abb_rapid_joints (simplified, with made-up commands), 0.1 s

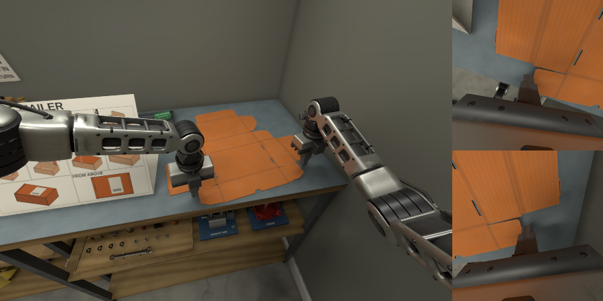R joints 40 27 -17 71 30 -105 -6, 521 -346 890, 1 -4 -100, 18 -98 4, 0. L joints 87 13 -112 83 89 -70 82, 449 34 891, 0 4 -100, 19 -98 -4, 0. Torso joints 479. Base. Head -9 43. Camera 122 -12 1357, 72 -11 -68, -15 -99 0
T_ROB_R: MoveAbsJ [40.0,27.3,-16.9,70.7,30.1,-104.8,-5.8], v10, fine, tool0;
T_ROB_R: g_MoveTo 0.0;
T_ROB_L: MoveAbsJ [87.0,12.7,-111.6,83.0,89.0,-70.0,82.0], v10, fine, tool0;
T_ROB_L: g_MoveTo 0.0;
Set_torso [478.8];
Set_base [0.0,0.0,0.0];
Set_head [-8.6,43.0];

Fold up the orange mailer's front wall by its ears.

T_ROB_R: MoveAbsJ [38.9,27.0,-16.9,68.7,30.1,-101.8,-6.7], v150, fine, tool0;
T_ROB_L: MoveAbsJ [85.5,12.3,-113.2,81.5,88.5,-67.7,81.4], v150, fine, tool0;
Set_torso [479.9];
Set_base [0.2,0.0,0.0];
Set_head [-8.5,43.0];
